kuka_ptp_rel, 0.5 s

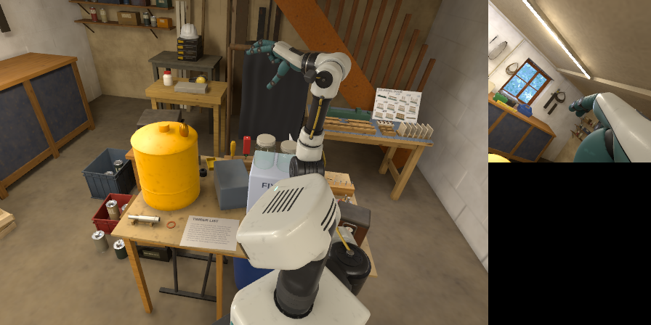R joints 91 28 95 54 -95 2, 525 -283 800, 71 33 -62, 55 30 78, 96, tips 15 -12 123, 24 106 124, 6 106 125, -10 40 66, -21 39 59. Torso joints 408. Base. Camera -154 228 1038, 67 -47 -57, -54 -84 5

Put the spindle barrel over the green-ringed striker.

PTP_REL {A1 -0.16, A2 0.20, A3 -0.70, A4 0.16, A5 0.49, A6 -0.49}
SET_base({forward -28.8, left 42.7, turn_left 6.03})
